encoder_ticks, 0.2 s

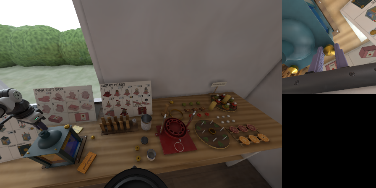R joints -90 101 95 72 78 89 -142, 607 498 202, 0 0 -100, 35 94 0, 25. Torso joints 674. Base. Head -7 39. Camera 255 -11 676, 77 -9 -63, -12 -99 0
1026,3203,3124,2871,2933,3065,437,25,674,0,0,2048,1969,2491

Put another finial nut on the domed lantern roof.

1025,3206,3135,2873,2927,3056,298,0,673,0,0,2048,1967,2491
